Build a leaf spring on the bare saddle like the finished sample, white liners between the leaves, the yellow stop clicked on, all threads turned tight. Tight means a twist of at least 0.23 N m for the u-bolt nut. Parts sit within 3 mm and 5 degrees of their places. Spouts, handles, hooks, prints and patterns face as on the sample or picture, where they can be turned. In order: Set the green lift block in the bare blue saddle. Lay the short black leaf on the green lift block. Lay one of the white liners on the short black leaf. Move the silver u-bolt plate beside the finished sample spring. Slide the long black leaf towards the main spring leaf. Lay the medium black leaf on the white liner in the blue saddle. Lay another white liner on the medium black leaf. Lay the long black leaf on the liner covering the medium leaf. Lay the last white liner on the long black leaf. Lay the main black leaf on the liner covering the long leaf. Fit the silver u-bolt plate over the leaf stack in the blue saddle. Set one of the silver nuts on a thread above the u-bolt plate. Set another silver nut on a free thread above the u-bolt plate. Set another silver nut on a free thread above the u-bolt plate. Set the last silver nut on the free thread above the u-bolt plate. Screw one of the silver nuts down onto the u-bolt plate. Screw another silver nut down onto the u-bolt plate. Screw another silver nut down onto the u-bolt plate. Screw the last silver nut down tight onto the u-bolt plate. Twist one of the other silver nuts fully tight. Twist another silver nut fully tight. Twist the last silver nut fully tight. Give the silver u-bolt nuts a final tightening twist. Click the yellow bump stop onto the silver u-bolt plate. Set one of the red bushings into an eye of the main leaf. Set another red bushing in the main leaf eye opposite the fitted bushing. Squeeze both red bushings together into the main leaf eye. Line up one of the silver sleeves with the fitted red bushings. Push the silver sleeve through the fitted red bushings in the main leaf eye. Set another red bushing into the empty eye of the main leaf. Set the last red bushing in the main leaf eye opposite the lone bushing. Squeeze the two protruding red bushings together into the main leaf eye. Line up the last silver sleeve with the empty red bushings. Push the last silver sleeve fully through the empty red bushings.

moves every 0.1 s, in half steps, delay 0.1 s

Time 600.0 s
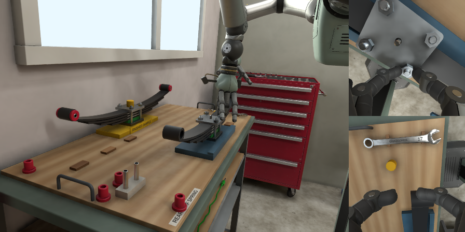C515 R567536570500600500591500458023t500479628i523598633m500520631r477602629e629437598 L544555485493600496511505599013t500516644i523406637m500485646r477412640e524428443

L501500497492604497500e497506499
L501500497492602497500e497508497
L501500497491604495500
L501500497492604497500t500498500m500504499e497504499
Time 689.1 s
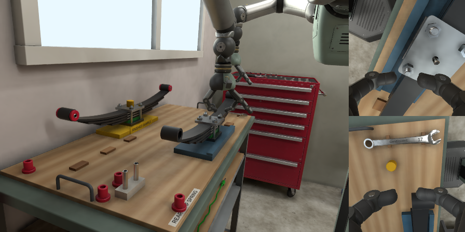C515 R567536570500600500591500458023t500479628i523598633m500520631r477602629e629436598 L544553483505600500400505499026t500523629i523398630m500479631r477398629e513450423

L502500499
hold
L501502497501498502500
L501514497501488502500
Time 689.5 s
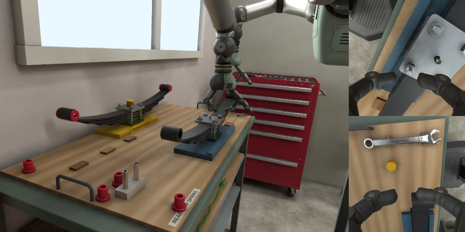C515 R567536570500600500591500458023t500479628i523598633m500520631r477602629e629436598 L544553484505600500400505499026t500523629i523398629m500479631r477398629e513451423

L501526497500480500500
L499526498500486500500
L499518498
L501508497
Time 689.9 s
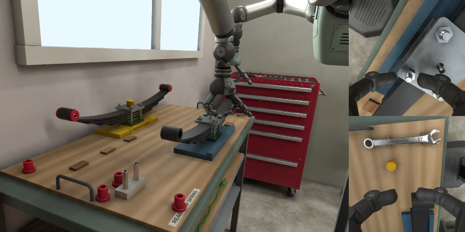C515 R567536570500600500591500458023t500479628i523598633m500520631r477602629e629437598 L543558484505600500401505489026t500523629i523398629m500479631r477398629e513455423

L503502497
Lt500499500m500502500e502498504
Lt500495500m500505500
hold
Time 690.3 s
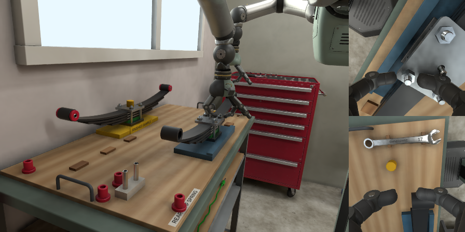C515 R567536570500600500591500458023t500479628i523598633m500520631r477602629e629437598 L543559484504600501401504489025t500522629i523398629m500480630r477398629e513454424

Lm500505500
Lt500497500m500505500
Lt500502500m500505500
Lt500503500m500505500
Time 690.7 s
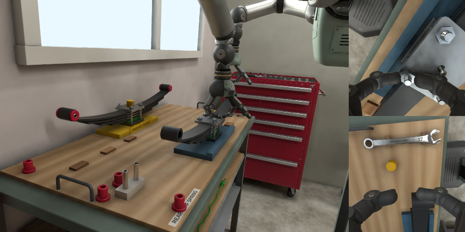C515 R567536570500600500591500458023t500479628i523598633m500520631r477602629e629437598 L543559484504600500401504490015t500518629i523398629m500486631r477398629e513454424

Lt500497498i500501501m500506496r500501501
Lt500488494i500505504m500518488r500505504
Lt500480488i500506505m500527478r500506505
L499498498500502500500t500480487i500506505m500528477r500506505
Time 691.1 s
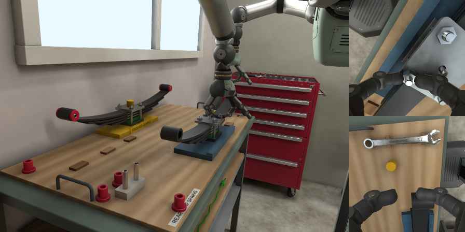C515 R567536570500600500591500458023t500479628i523598633m500520631r477602629e629437598 L544559484504600500401504490012t500518628i523400631m500488629r477400632e513454424

L501498497500516500500t500479486i500506505m500530475r500506505
L501498497500530500500t500479486i500506505m500531475r500507505
L501500497500536500500i500507505r500507505
L501500497500536500500i500507504r500507504
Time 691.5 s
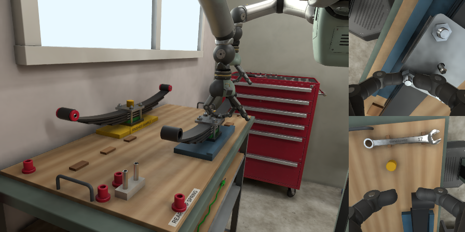C515 R567536570500600500591500458023t500479628i523598633m500520631r477602629e629437598 L544559484504600500400504505011t500517628i523407637m500488630r477408637e513453425

L501500497500536500500i500505503m500531474r500507504
L501500497500536500500i500506503r500507504e502488510
L501500497500536500500i500507504r500507504
L501500497500534500500
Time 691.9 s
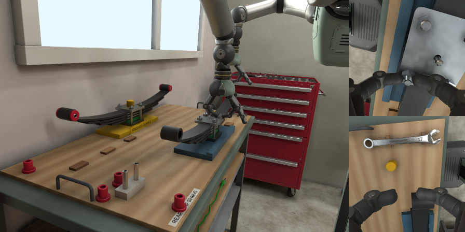C515 R567536570500600500591500458023t500479628i523598633m500520631r477602629e629437598 L543559484504600498405504532011t500516628i523414641m500488630r477416642e514451426

L502500499500520500500i500505503
hold
hold
L502500499500516500500
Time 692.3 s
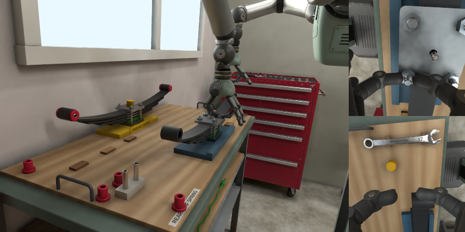C515 R567536570500600500591500458023t500479628i523598633m500520631r477602629e629437598 L543559484504600498410504544011t500516628i523420645m500488630r477420644e514451427

L501500497500530500500
L501500497500536500500
L502500499500536500500
L502500499500536500500
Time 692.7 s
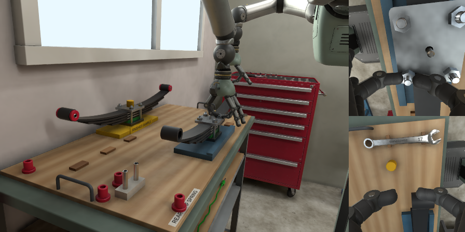C515 R567536570500600500591500458023t500479628i523598633m500520631r477602629e629437598 L543559483503600497422504562011t500516628i523421645m500488630r477420644e514449428

L502500499500536500500
L502500499500536500500
L502500499500534500500e506488513
L502500499500522500500
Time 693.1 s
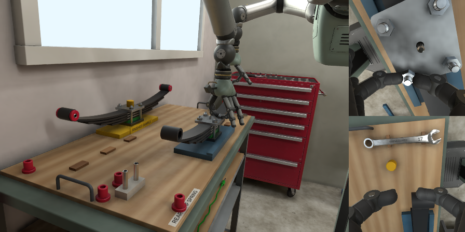C515 R567536570500600500591500458023t500479628i523598633m500520631r477602629e629437598 L543559483503600496441504581011t500516628i523421645m500488630r477420644e515447430

hold
hold
hold
L502500499500516500500
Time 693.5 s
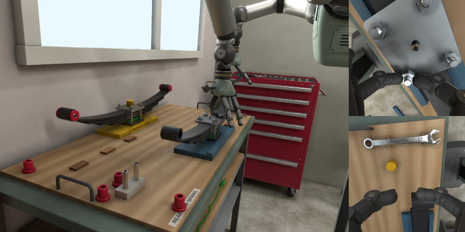C515 R567536570500600500591500458023t500479628i523598633m500520631r477602629e629437598 L543559483502600496447504584011t500516628i523421645m500488630r477420644e515447430

L502500499500530500500
L502500499500534500500
L502500499500534500500
L502498499500536500500
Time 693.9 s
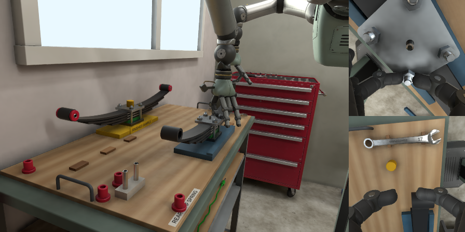C515 R567536570500600500591500458023t500479628i523598633m500520631r477602629e629437598 L543559483502600496465504594011t500516628i523421645m500488630r477420644e516445431

L502498499500534500500
L502498499500520500500
hold
L502498499500502500500
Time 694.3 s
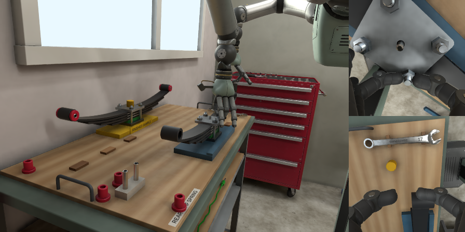C515 R567536570500600500591500458023t500479628i523598633m500520631r477602629e629437598 L543559483501600495483505598011t500516628i523421645m500488631r477420644e516444432

hold
Lt500484489m500526481
Lt500494497m500510495
Lt500501500m500501500
Lm500499500
Lt500501500
L501500497t500501500
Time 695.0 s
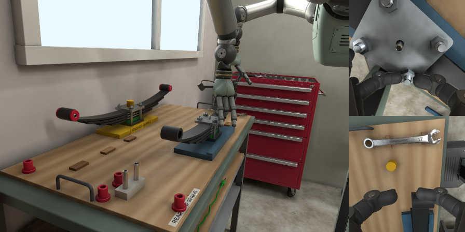C515 R567536570500600500591500458023t500479628i523598633m500520631r477602629e629437598 L543559484501600495484505599015t500518629i523421645m500485631r477420644e516444432

Lt500504500m500498500
Lt500507500i500492496m500493499r500493496
Lt500507500i500487492m500492499r500487492
Lt500503500i500488493m500495499r500483489
Li500490493m500499500r500487491
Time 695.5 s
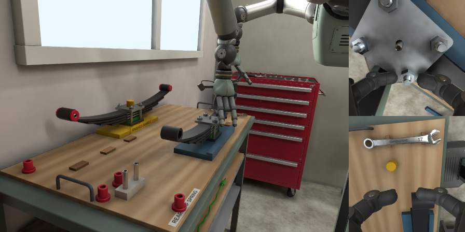C515 R567536570500600500591500458023t500479628i523598633m500520631r477602629e629437598 L543559484501600495484505599027t500523628i523410639m500479630r477409638e516444432

Lt500499500i500490493r500490492
L501500497500494500500t500499501i500492493r500494495
L501500497500468500500i500491492r500496496
L501498497500442500500
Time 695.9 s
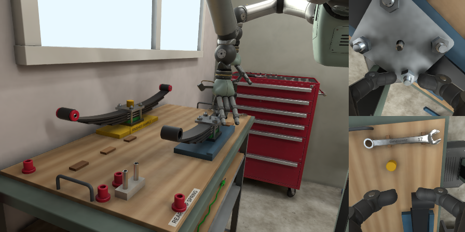C515 R567536570500600500591500458023t500479628i523598633m500520631r477602629e629437598 L543559484501600495473505596026t500523628i523403634m500479630r477399630e516445432

L501498497501430502500i500495495e491514486
L501500497501428502500i500497498r500499499
L502502499502428499500r500499500
L503502497502428499500i500496496
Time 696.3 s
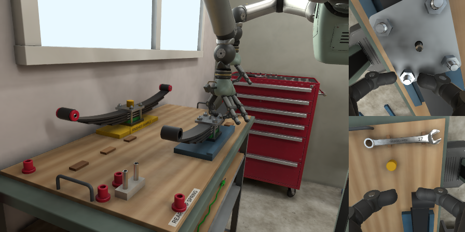C515 R567536570500600500591500458023t500479628i523598633m500520631r477602629e628436598 L544559484503600497428504569025t500522629i523400632m500479630r477397629e514449429

L500500496500426500500e495512485
L501500497500432500500i500498498
L498500496500458500500
L498500496500486500500
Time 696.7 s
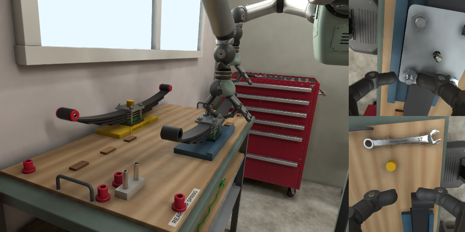C515 R567536570500600500591500458023t500479628i523598633m500520631r477602629e629436598 L544559484504600499405504530024t500521629i523397629m500479630r477397629e514452426

hold
hold
L501500497500508500500t500502501
L501500497499512498500t500500501m500501500
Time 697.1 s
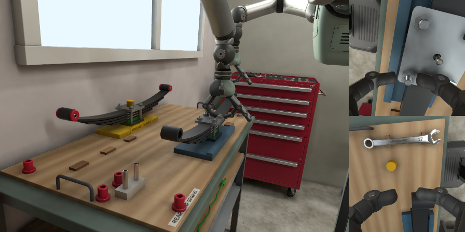C515 R567536570500600500591500458023t500479628i523598633m500520631r477602629e628436598 L544559484504600499405504530024t500521628i523397629m500479630r477397629e514451426

L499500498499508498500t500496500m500505500
L500500500
L502500499500502500500t500496500m500505500
Lm500505500
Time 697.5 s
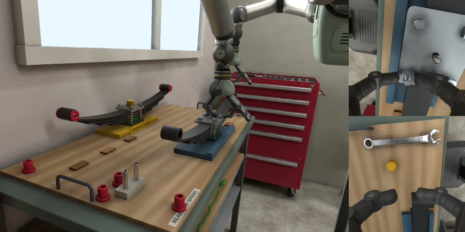C515 R567536570500600500591500458023t500479628i523598633m500520631r477602629e628436598 L543559484504600498406505534017t500518628i523397629m500484630r477397629e514451426

Lt500502500m500505500
Lt500502500m500501500
Lt500493496i500503503m500512493r500502501
Lt500485491i500506505m500523483r500504504
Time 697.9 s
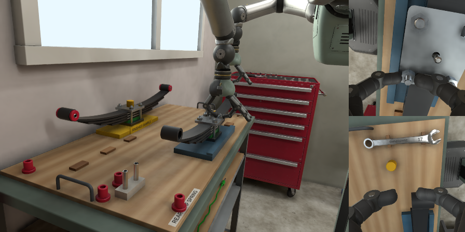C515 R567536570500600500591500458023t500479628i523598633m500520631r477602629e629436598 L544559484504600498406505534014t500518628i523398629m500487630r477398630e514451427

Lt500479486i500506505m500529475r500506505
L501498497502502499500i500506505m500528477r500506505
L501498497500516500500t500479486i500506505m500530476r500506505
L501498497500530500500i500507505r500506505
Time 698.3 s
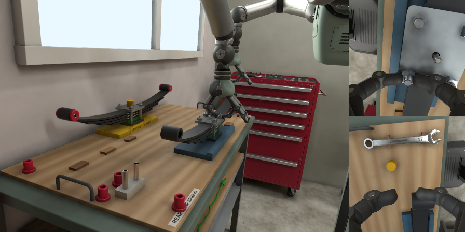C515 R567536570500600500591500458023t500479628i523598633m500520631r477602629e629436598 L543559484504600498408505538012t500516628i523405635m500487630r477405635e514451427

L501500497500536500500i500507505m500531475r500507505
L501500497500538500500i500506504r500505503
L500500496500538500500i500506504r500503502
L500500496500538500500m500532473r500503502
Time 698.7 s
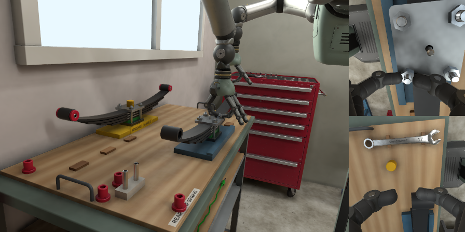C515 R567536570500600500591500458023t500479628i523598633m500520631r477602629e629436598 L544559484504600497421505561013t500516629i523412641m500486631r477411640e514450428

L499502494500540500500r500504503
L499502494500538500500r500503502
L497502493500524500500r500501500
Lr500498498
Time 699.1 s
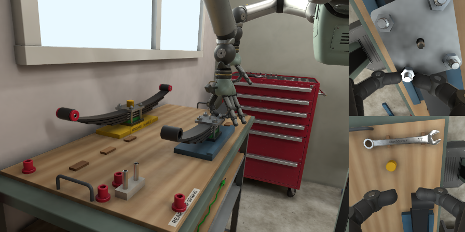C515 R567536570500600500591500458023t500479628i523598633m500520631r477602629e628436598 L544559484503600497438505578013t500517629i523415642m500486631r477415643e515448429

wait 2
Lt500488493m500519488r500497498
Lt500501500m500501500r500499500
Lm500500501
Lt500501500m500499500
Lt500501500m500499500
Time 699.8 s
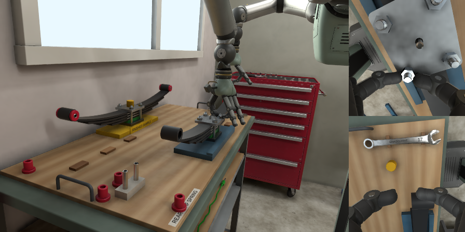C515 R567536570500600500591500458023t500479628i523598633m500520631r477602629e628436598 L544559484503600497439505579015t500518629i523415642m500486632r477417643e515448429

Lt500501500i500499499m500498499
Lt500505500i500496497m500495499r500496497
Lt500507500i500490493m500493499r500489493
Li500488492m500495499
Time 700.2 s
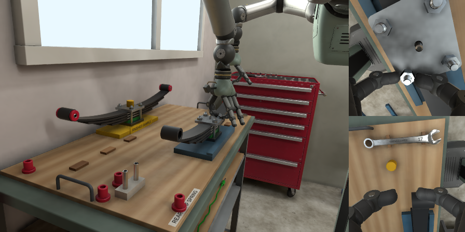C515 R567536570500600500591500458023t500479628i523598633m500520631r477602629e628436598 L543559484503600497439505579021t500520628i523413641m500482631r477415642e515448429

Li500488491m500498500r500489492
L502500499500484500500t500503501i500492493r500492493e502498504
L502500499500458500500i500495496m500501500r500493494
L503500497500440500500i500497498r500494495
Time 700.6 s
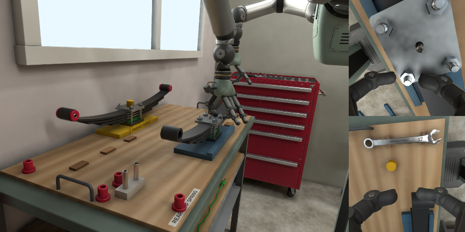C515 R567536570500600500591500458023t500479628i523598633m500520631r477602629e629437598 L543559484503600497432505573029t500525628i523402633m500479631r477402633e515448429

L503500497500434500500t500500501
L500500496500432500500i500497497
L496502495500432500500t500500502
L495502498500432500500i500498498
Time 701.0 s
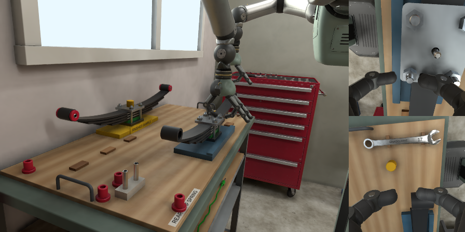C515 R567536570500600500591500458023t500479628i523598633m500520631r477602629e629437598 L544559484504600499405505531027t500523628i523399631m500479631r477397629e514452425

L499500498500434500500e498514492
L501500497500448500500
L503502497500476500500t500501501
L503502497
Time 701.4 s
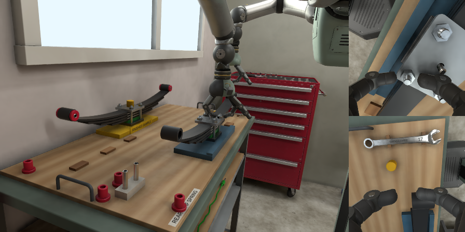C515 R567536570500600500591500458023t500479628i523598633m500520631r477602629e629437598 L543559484504600500401504489026t500523629i523398629m500479631r477397629e513454424

hold
Lt500500501
L503502497500506500500
L503502497499516498500
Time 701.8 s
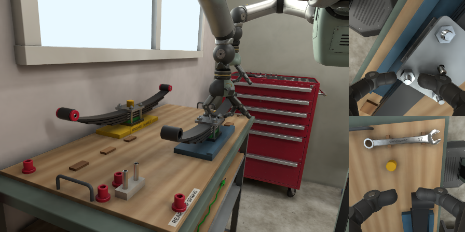C515 R567536570500600500591500458023t500479628i523598633m500520631r477602629e629437598 L543559484504600500401504490026t500523629i523398629m500479631r477397629e513454424

L503502497501532497500
L503502497502544499500
L503502497500550500500e504488514
L502502499499548498500
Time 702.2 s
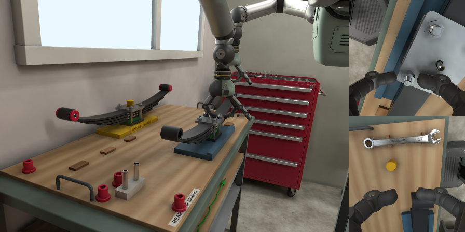C515 R567536570500600500591500458023t500479628i523598633m500520631r477602629e629437598 L543559483504600499402504518026t500523629i523398629m500479631r477397629e514453425

L502502499499540498500
L504502498500528500500
L503502501502516499500t500498501m500504500
L501502502499508498500t500496500m500505500
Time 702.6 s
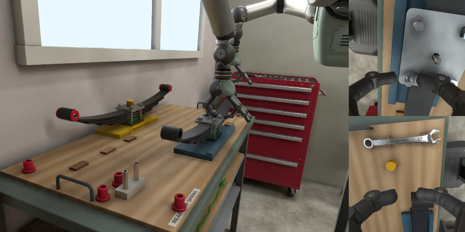C515 R567536570500600500591500458023t500479628i523598633m500520631r477602629e629437598 L544559483504600499408504538024t500521629i523398629m500480631r477397629e514451426

L503502501499504498500t500496500m500505500
Lt500497500m500505500
Lt500502500m500505500
Lm500505500
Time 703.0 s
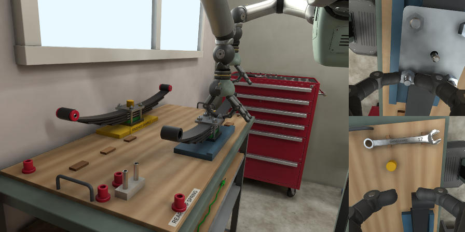C515 R567536570500600500591500458023t500479628i523598633m500520631r477602629e629437598 L543559484504600498408505539015t500518628i523398629m500486631r477397629e514451426

Lt500498499m500506497
L501500497t500488494i500505504m500518488r500503503
Lt500481489i500506505m500527478r500506505
Lt500479487i500506505m500529475r500508506
